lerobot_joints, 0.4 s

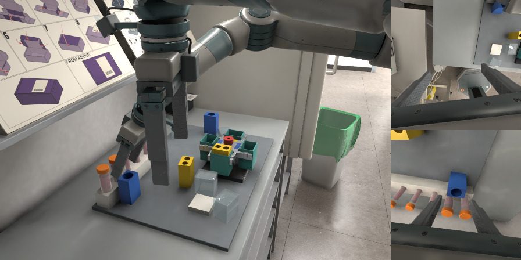R joints 99 6 -117 65 -98 62 77, 836 -41 1027, 45 -10 -89, 22 98 0, 72. L joints 122 33 -112 90 -64 87 -129, 635 205 1231, 0 0 -100, 0 -100 0, 128. Torso joints 787. Base. Camera 523 620 1484, 15 -88 -45, -99 -16 -2
{"right_j1.pos": 99.4, "right_j2.pos": 6.0, "right_j3.pos": -116.9, "right_j4.pos": 64.5, "right_j5.pos": -97.8, "right_j6.pos": 62.4, "right_j7.pos": 77.0, "right_grip.pos": 56, "left_j1.pos": 122.3, "left_j2.pos": 33.1, "left_j3.pos": -111.8, "left_j4.pos": 90.0, "left_j5.pos": -63.6, "left_j6.pos": 87.4, "left_j7.pos": -128.9, "left_grip.pos": 100, "t1.pos": 787.2, "forward.pos": 0.0, "left.pos": 0.0, "turn_left.pos": 0.0}

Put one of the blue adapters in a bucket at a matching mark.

{"right_j1.pos": 98.7, "right_j2.pos": 5.8, "right_j3.pos": -117.0, "right_j4.pos": 64.0, "right_j5.pos": -98.0, "right_j6.pos": 62.1, "right_j7.pos": 76.8, "right_grip.pos": 56, "left_j1.pos": 122.3, "left_j2.pos": 33.1, "left_j3.pos": -111.8, "left_j4.pos": 90.0, "left_j5.pos": -63.6, "left_j6.pos": 87.4, "left_j7.pos": -128.9, "left_grip.pos": 100, "t1.pos": 787.1, "forward.pos": 0.0, "left.pos": -0.1, "turn_left.pos": 0.0}
